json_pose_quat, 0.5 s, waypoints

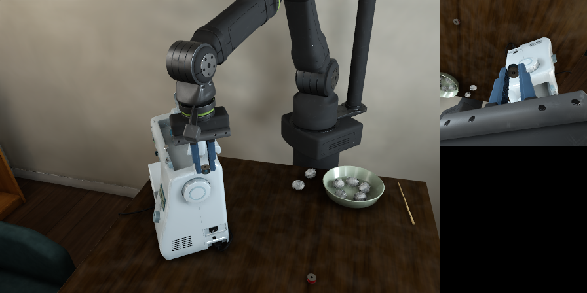R 555 294 307, 0 0 -100, 97 -25 0, 18. Camera 758 861 726, -33 -78 -53, -90 44 -8
{"arm": {"position": [0.555, 0.294, 0.307], "rotation": [0.000, -0.789, -0.614, 0.000], "gripper": 0.018}}

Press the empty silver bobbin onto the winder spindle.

{"arm": {"position": [0.608, 0.211, 0.347], "rotation": [0.000, -0.763, -0.647, -0.001], "gripper": 0.000}}
